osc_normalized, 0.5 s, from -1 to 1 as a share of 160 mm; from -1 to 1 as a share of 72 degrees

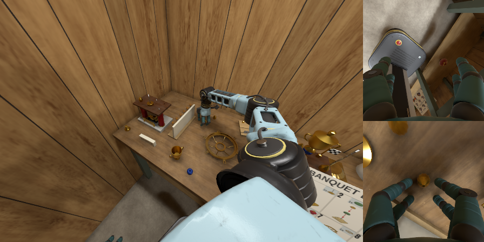R 451 -557 783, -1 0 -100, -86 50 1, 38, tips 19 -27 131, 19 27 131, -19 26 131, -19 -27 131. L 240 171 709, 11 -37 -92, 67 -65 34, 112, tips 19 66 131, 19 -66 131, -19 -66 131, -19 66 131. Base. Head -42 45. Camera 112 -56 1374, 53 -47 -71, -67 -74 0

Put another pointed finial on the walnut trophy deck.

[-0.001, 0.004, -0.009, 0.000, 0.000, 0.000, 0.61, -0.002, 0.076, -0.001, 0.000, -0.077, 0.002, 0.000, -0.071, 0.001, 0.000, 0.074, 0.000, 0.000, 0.000, 0.000, 0.000, 0.000, 0.000, -1.00, 0.000, 0.000, 0.000, 0.000, 0.000, 0.000, 0.000, 0.000, 0.000, 0.000, 0.000, 0.000, 0.000, 0.000, 0.000, 0.000, 0.000]
